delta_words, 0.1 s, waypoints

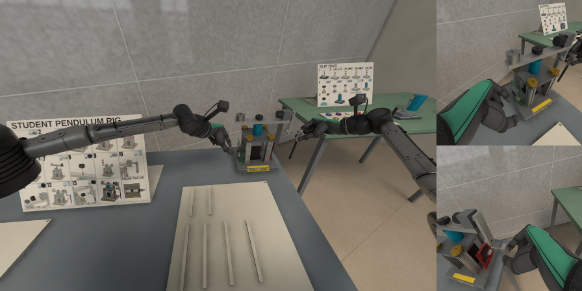R 322 319 502, -74 67 2, 1 -2 100, 1, tips 15 35 124, 16 58 125, 7 45 63, -10 43 56, -22 42 51. L 32 323 445, 50 86 -7, -12 -1 -99, 18, tips 15 -24 124, 15 -70 126, 6 -44 74, -10 -40 66, -22 -39 59. Base. Head 6 21. Camera 1209, -2 58 82, 100 3 0

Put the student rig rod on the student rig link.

R up 5 near 4 cw 1 close 1t503523491i504478490m500500500r500500500l501499501 L left 1 up 5 near 5 tipaway 1 open 1t500500500i500499500m500500499r500500500l500500500 B461494505
